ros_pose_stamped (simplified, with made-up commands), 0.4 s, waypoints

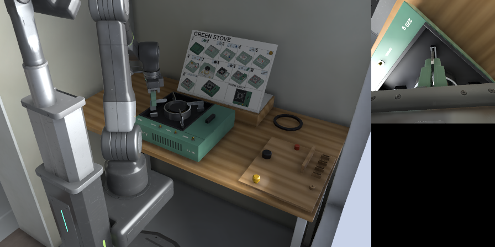R 384 116 133, -1 -1 -100, 72 69 -2, 3. Base. Camera -581 -654 829, 71 45 -55, 53 -85 -1
pose: {position: {x: 0.3837, y: 0.1157, z: 0.1328}, orientation: {x: -0.392, y: -0.920, z: 0.008, w: 0.004}}
gripper: {position: 0.0029}
base: {forward: 0.0000, left: 0.0000, turn_left: 0.000}

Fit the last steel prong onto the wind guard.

pose: {position: {x: 0.3837, y: 0.1157, z: 0.1228}, orientation: {x: -0.394, y: -0.919, z: 0.005, w: 0.004}}
gripper: {position: 0.0000}
base: {forward: -0.0003, left: 0.0002, turn_left: 0.000}
